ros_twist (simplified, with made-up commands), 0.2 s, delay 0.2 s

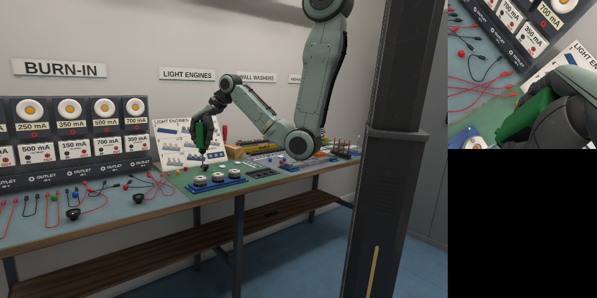R 523 -49 1012, 0 -1 -100, 99 -15 0, 36, tips 24 28 149, 30 84 150, 7 83 149, -14 52 68. Base. Camera -24 826 1233, 44 -86 -24, -89 -46 2

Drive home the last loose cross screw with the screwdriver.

twist: {linear: {x: 0.024, y: 0.053, z: 0.000}, angular: {x: -0.03, y: 0.04, z: -0.70}}
gripper: {position: 0.021}
thumb: {thumb_x: -0.009, thumb_y: 0.000, thumb_z: 0.000}
index: {index_x: 0.000, index_y: 0.000, index_z: 0.000}
middle: {middle_x: 0.000, middle_y: 0.000, middle_z: 0.000}
ring: {ring_x: 0.000, ring_y: 0.000, ring_z: 0.000}
cmd_vel: {linear: {x: 0.000, y: 0.000}, angular: {z: 0.00}}
